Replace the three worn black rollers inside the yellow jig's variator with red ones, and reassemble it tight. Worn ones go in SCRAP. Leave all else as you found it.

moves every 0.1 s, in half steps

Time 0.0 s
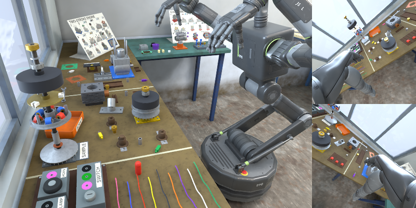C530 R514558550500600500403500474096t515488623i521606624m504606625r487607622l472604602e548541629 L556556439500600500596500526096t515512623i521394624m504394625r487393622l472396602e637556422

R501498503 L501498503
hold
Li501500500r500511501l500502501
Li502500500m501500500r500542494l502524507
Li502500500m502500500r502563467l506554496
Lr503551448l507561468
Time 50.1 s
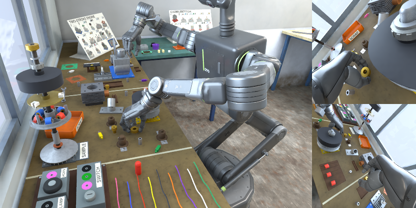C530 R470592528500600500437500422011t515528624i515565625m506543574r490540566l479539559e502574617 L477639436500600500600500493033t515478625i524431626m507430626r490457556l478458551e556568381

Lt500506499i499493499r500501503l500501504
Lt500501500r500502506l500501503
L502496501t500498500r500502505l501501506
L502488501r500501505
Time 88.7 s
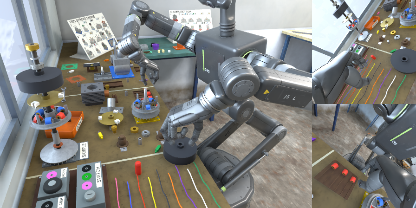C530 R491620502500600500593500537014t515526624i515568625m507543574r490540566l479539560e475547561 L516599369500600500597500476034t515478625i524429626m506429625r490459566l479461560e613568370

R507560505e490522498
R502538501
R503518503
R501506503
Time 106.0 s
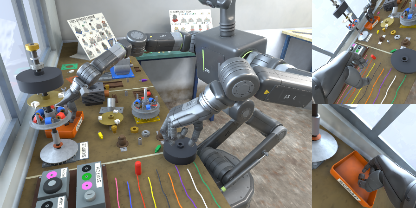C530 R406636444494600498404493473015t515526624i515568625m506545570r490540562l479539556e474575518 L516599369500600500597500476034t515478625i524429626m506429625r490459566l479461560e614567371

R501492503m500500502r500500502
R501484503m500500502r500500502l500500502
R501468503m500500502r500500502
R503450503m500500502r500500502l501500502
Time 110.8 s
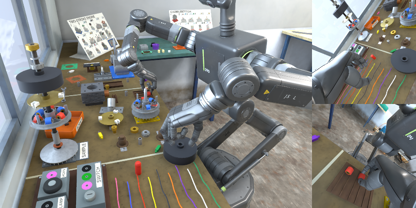C530 R489636514500600500595500530006t515531625i516561626m506543574r490541566l479539559e474559573 L516599369500600500597500476034t515478625i524429626m506429625r490459566l479461560e614567370

Rt500502499i500497499
Rt501506498i501493497m500500499r500500499l500500499
Rt501511497i502489496m500500497r500500497l500500497
Rt501512496l501500497
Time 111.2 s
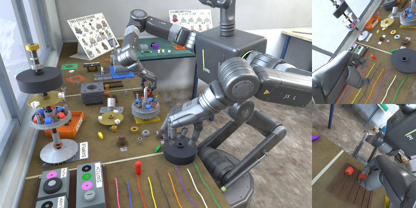C530 R489636514500600500595500530005t515532624i516559625m506543572r490541564l479539558e474559573 L516599369500600500597500476034t515478625i524429626m506429625r490459566l479461560e614567370

R502494501m500500497r500500497
R502486501i501489497m500500497r500500497l501501497
R501468503t501511497m500500497
R501450503m500500497r500500497l500500498
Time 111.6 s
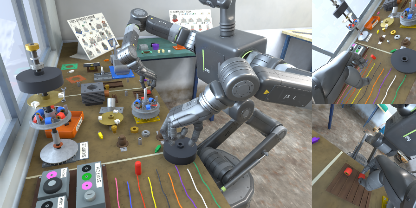C530 R489632514500600500595500530004t515533624i516560626m506543569r490540561l479540554e474558574 L516599369500600500597500476034t515478625i524429626m506429625r490459566l479461560e614567370

R501426503i502488496m500500497r500501497l500500498
R502406501
R502400486500494500500m500500497r500501498l500501498
R506406461500482500500e505452452
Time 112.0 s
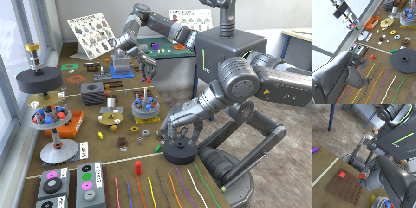C530 R489615513500600500595500532004t515532624i516559626m506544565r490541558l479540552e477551575 L516599369500600500597500476034t515478625i524429626m506429625r490459566l479461560e614567370

R510426430500470500500i502489496m500501497r500501498l500501499e497452411
R513446408500462500500
R514462395500458500500
R516468392500454500500
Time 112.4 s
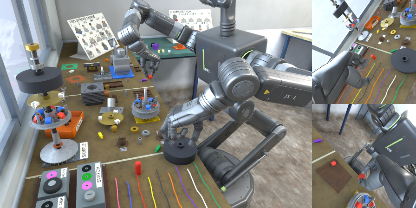C530 R491604494500600500583500556005t515532624i516559625m506545563r490542556l478541551e476544555 L516599369500600500597500476034t515478625i524429626m506429625r490459566l479461560e614567371

R516466392500454500500
R515466393500454500500
R514472397500454500500e533496373
R514480402499450502500
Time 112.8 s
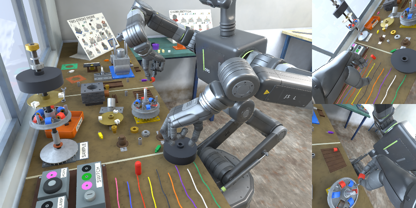C530 R494599473501600501562499579005t515532624i516559625m506545563r490542556l478541551e479543529 L516599369500600500597500476034t515478625i524429626m506429625r490459566l479461560e614567371

R512508420497442501500e543502394
R509548449497434501500e532512420
R502576479499438502500e516520452
R501578498499454502500e499532471
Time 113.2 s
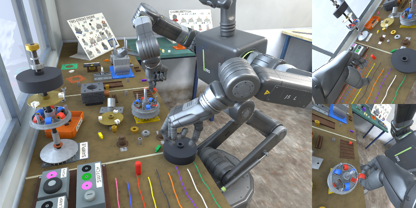C530 R495609463500600500525500597005t515532624i516559625m506545563r490542556l478541551e486545513 L516599369500600500597500476034t515478625i524429626m506429625r490459566l479461560e613567371

R500564504500474500500e490538483
R500544504t502512497r499501499l500501499
R502524501
hold
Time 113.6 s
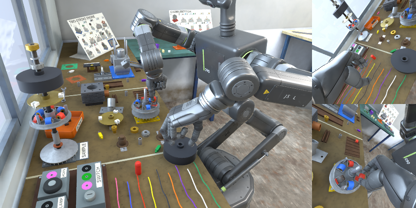C530 R495617463500600500517500598005t515532624i516559626m506545563r490543556l478542551e484550511 L516599369500600500597500476034t515478625i524429626m506429625r490459566l479461560e613567371

R501500503
hold
hold
hold
R503504503
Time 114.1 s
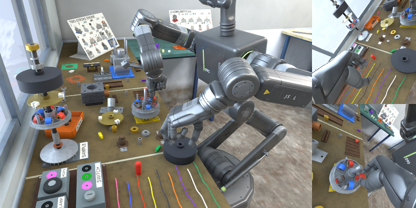C530 R495617463500600500518500598005t515532624i516559626m506545563r490543556l478542551e484551511 L516599369500600500597500476034t515478625i524429626m506429625r490459566l479461560e614567371

R503510503
R503514503
R501512503
R501512503
